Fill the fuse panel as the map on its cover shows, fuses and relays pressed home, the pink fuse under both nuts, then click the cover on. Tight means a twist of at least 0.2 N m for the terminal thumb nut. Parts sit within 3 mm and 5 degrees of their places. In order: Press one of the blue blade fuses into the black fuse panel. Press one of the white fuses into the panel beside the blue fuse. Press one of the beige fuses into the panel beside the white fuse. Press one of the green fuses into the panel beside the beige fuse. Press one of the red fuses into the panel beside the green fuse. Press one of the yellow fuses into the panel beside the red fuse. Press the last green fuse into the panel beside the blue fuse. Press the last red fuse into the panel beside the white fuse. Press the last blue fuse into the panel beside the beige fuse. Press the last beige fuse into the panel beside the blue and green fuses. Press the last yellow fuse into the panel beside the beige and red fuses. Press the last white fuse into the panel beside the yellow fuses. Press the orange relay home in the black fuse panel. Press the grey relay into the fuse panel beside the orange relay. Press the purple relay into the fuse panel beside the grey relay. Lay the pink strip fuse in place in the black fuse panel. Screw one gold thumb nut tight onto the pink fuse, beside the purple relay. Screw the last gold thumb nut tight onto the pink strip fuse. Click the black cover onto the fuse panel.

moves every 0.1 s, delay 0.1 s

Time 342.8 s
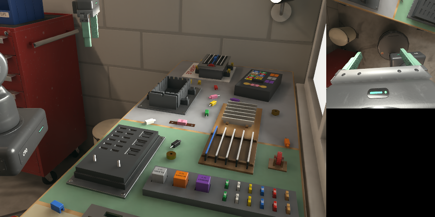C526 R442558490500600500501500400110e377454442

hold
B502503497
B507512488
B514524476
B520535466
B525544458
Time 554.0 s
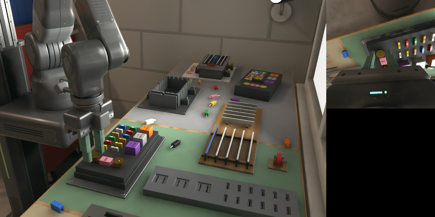C526 R458605399500600500540500591033e442466443

R500499501500440500500
R500499501500440500500
R500499501500441500500
R500499501500441500500
R500500501500440500500
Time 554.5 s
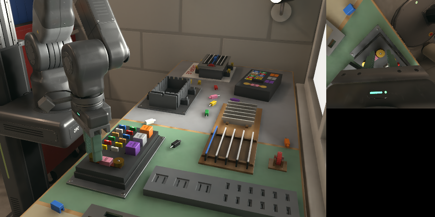C526 R458604399500600500436500577033e442466443

R499500501500440500500
R499500500500441500500
R500499500500441500500
R500499501500440500500
R500499501500440500500
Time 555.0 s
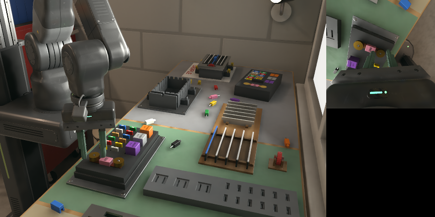C526 R458604399500600500403500475033e442466443

R500500501500440500500
R500500501500441500500
R499499501500441500500
R499499500500440500500
R500499500500440500500
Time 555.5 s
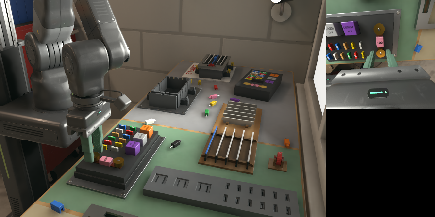C526 R458604399500600500480500402033e442466443

R500500501499441500500
R500500501499441500500
R500499501500440500500
R500499501500440500500
R499499501500440500500
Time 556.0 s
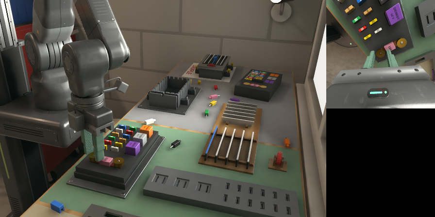C526 R458604399500600500580500440033e442466443

R499500501500441500500
R500500500500441500500
R500500501500444500500
R500499501500465500500
R500499501500488500500
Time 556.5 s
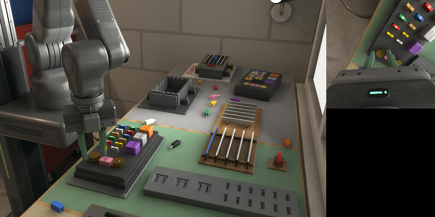C526 R458605399500600500591500542033e442466443

hold
hold
R500500501500500499467
hold
R499499500
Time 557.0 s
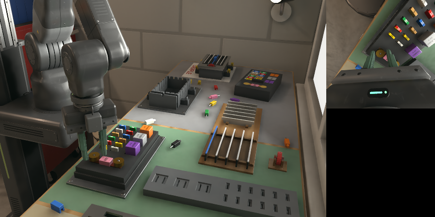C526 R458605399501600500590499543033e442466443

hold
hold
hold
R500499501500513500500
R500499501500535500500
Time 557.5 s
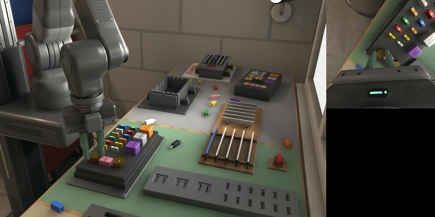C526 R458605399501600500591499541024e442466443

R500499501500551501500
R499499501500556501500
R499499501500557500500
R499499501500557500500
R500499501500556500500
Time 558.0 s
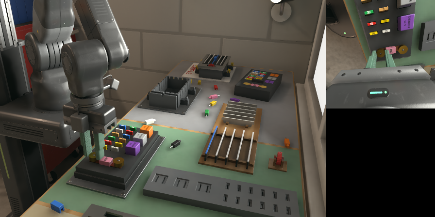C526 R458605399500600500586500449024e442466443

R500499501500556500500
R500499501500557500500
R500499501500557500500
R500499501500556500500
R500499501500556500500
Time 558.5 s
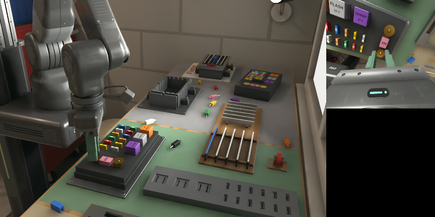C526 R458605399500600500497500400024e442466443

R500499501500557500500
R500499501500557500500
R500499501500557500500
R500499501500557500500
R500499501500556500500
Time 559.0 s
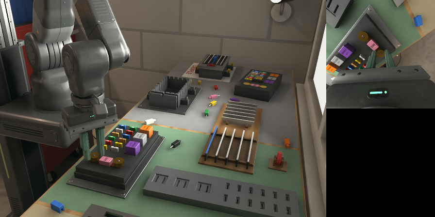C526 R458605399500600500411500454024e442466443

R500499501500556500500
R500499501500557500500
R500499501500557500500
R500499501500548500500
R500499501500532500500
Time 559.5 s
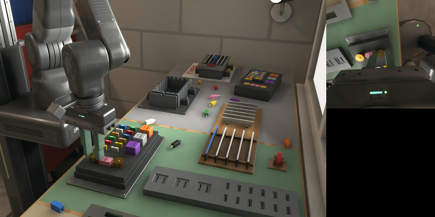C526 R458605399500600500416500554024e442466443

R500499501500522500500
R500499501500518500500
R500499501500518500500
R500499501500518500500
R500499501500518500500
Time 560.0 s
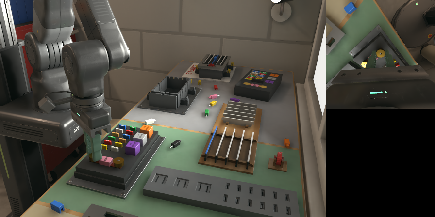C526 R458605399500600500445500583024e442466443

R500499501500517500500
R500499501500517500500
R500499501500518500500
R500499501500519500500
R500499501500519500500
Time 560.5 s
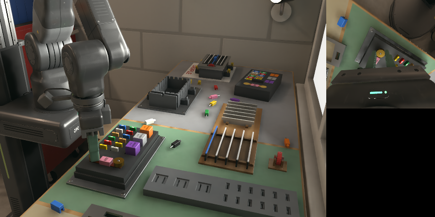C526 R458605399500600500474500597024e442466443

R500499501500516500500
R500499501500512499500
R500499501500496500500
hold
hold
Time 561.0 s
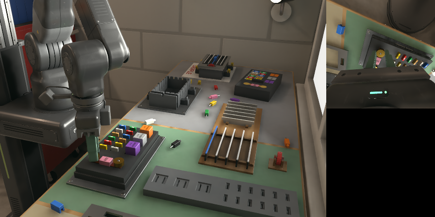C526 R458605399500600500485500599024e442466443

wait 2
R500499501500503500500
R500499501500506499500
R500499501500508499500
R500499501500508500500
R500499501500506500500
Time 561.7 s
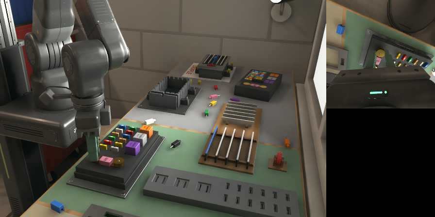C526 R458605399500600500489500599023e442466443

hold
hold
R500500501500503500511
hold
R500500501500502500500
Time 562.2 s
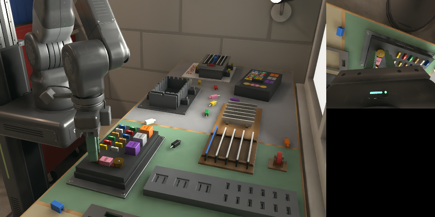C526 R458605399500600500493500600032e442466443

hold
R499493501
R499483501
R507476508
R520475520
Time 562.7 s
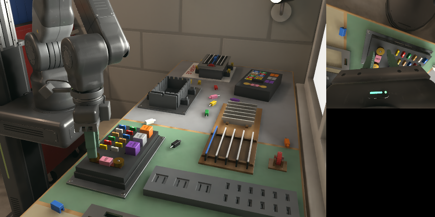C526 R458600399500600500494500600034e440464445

R531480532500491500497
R537489539500475500500
R541495542500467500500
R544498544501469500500
R545500546501472499500
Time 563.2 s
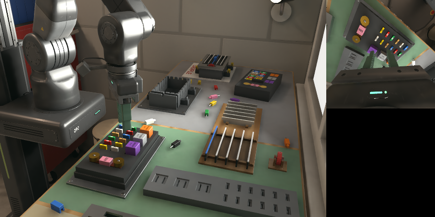C526 R477593418500600499460500592031e441460460

R546501546501474499500
R546500546501474500500
R546500546501474500500
R546500546501474499500
R546500546501474499500
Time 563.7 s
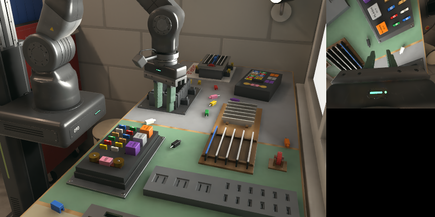C526 R504593445500600500419500558031e453463473

R545501546501475500500
R546501546500475500500
R546500545500474499500
R545500545501474499500
R545500545501474500500
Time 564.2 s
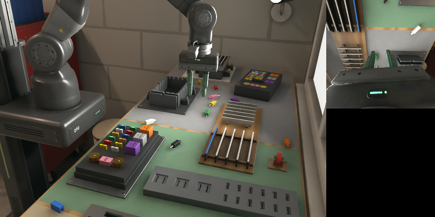C526 R529593470500600500401500514031e465469484

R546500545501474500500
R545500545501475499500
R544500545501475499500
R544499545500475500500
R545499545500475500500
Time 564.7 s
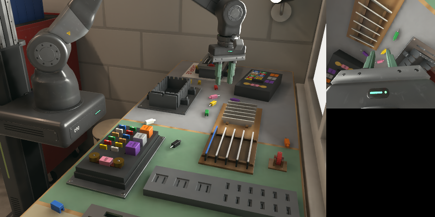C526 R552593492499600500404499471031e477477493

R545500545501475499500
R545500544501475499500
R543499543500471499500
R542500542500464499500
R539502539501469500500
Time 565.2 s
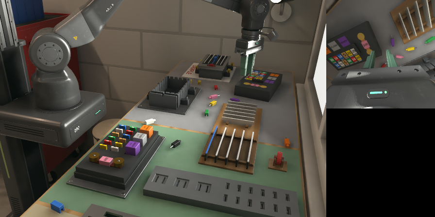C526 R577593516500600499432499427031e491494506

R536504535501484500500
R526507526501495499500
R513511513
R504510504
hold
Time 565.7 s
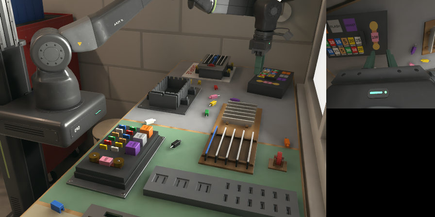C526 R591598530499600500450500414031e503516515

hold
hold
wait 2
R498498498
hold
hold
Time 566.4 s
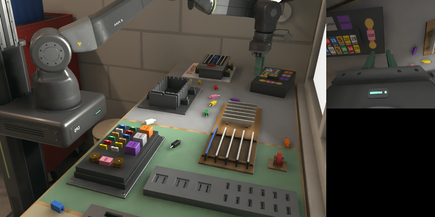C526 R591598530500600500450500414031e502516515

hold
B500501500
B502509496
B507524490
B511538485
B513546482
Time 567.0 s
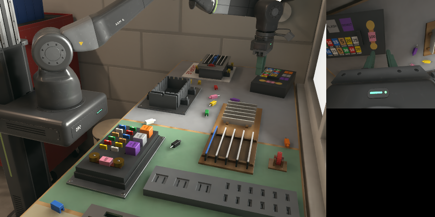C526 R595598531500600501448501415031e509516520

B513546482
B511538485
B506523491
R497497497500500500500
hold
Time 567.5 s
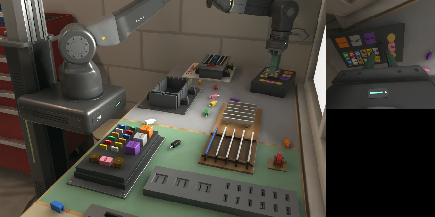C526 R609599538499600500444500417031e520515529

hold
hold
hold
hold
hold
